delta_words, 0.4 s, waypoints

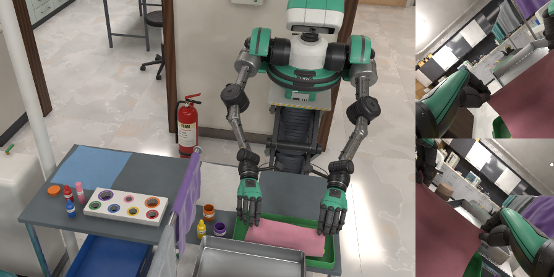R 155 989 909, -1 82 -57, -2 -57 -82, 0, tips 16 41 125, 23 51 126, 4 49 127, -13 47 122, -28 49 109. L 358 976 861, -20 82 -53, 31 57 76, 0, tips 14 -43 125, 21 -52 126, 4 -51 125, -13 -47 121, -27 -49 109. Base. Camera 1115, 0 59 81, 100 -1 0

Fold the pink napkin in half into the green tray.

R left 2 down 8 near 9 tipaway 0t502520492i498490496m500493496r500500500l501501500 L left 1 down 8 near 8 tipnear 1t503481492i499514494m501505497r500499501l500499500 B500500500
